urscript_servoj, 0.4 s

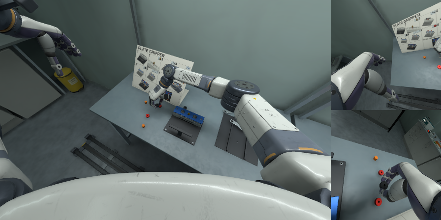R joints 74 9 -89 58 113 -69 -79, 550 58 79, 1 1 -100, -49 87 0, 17, tips 15 30 124, 24 62 125, 7 62 125, -10 41 58, -21 40 52. L joints 64 59 -18 119 70 -113 37, 472 337 413, 0 0 -100, -100 0 0, 96, tips 15 12 123, 21 -106 124, 4 -106 125, -13 -107 122, -28 -104 102. Torso joints 775. Camera 123 1 626, 58 1 -82, 1 -100 0
servoj([1.2858, 0.1559, -1.5472, 1.0202, 1.9795, -1.2063, -1.3802]) # right
rq_move(210) # right
set_thumb([0.015, 0.030, 0.124]) # right
set_index([0.024, 0.062, 0.125]) # right
set_middle([0.007, 0.062, 0.125]) # right
set_ring([-0.010, 0.041, 0.058]) # right
set_little([-0.021, 0.040, 0.052]) # right
servoj([1.1106, 1.0350, -0.3117, 2.0714, 1.2297, -1.9677, 0.6406]) # left
rq_move(0) # left
set_thumb([0.015, 0.012, 0.123]) # left
set_index([0.021, -0.106, 0.124]) # left
set_middle([0.004, -0.106, 0.125]) # left
set_ring([-0.013, -0.107, 0.122]) # left
set_little([-0.028, -0.104, 0.102]) # left
set_torso([0.775])

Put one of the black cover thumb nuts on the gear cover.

servoj([1.3486, 0.1979, -1.5416, 0.9967, 2.0047, -1.6583, -1.9145]) # right
rq_move(249) # right
set_thumb([0.016, 0.043, 0.120]) # right
set_index([0.023, 0.055, 0.123]) # right
set_middle([0.006, 0.056, 0.122]) # right
set_ring([-0.010, 0.042, 0.056]) # right
set_little([-0.022, 0.042, 0.050]) # right
servoj([1.1119, 1.0346, -0.3124, 2.0710, 1.2296, -1.9687, 0.6405]) # left
